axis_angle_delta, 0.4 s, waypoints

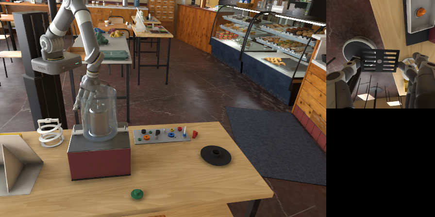R 534 -219 168, -21 -4 -98, 27 -96 -1, 101, tips 0 -66 176, 30 94 177, 0 59 178, -30 103 173. Base. Camera 1396 -1139 787, -35 81 -47, 90 42 6

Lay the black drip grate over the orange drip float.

position: 3.9 1.3 -2.3; rotation: -0.05 0.09 0.99 35.0; gripper: 8.6; thumb: 0.0 0.7 0.1; middle: 0.0 -1.1 0.0; ring: 0.0 0.5 -0.3
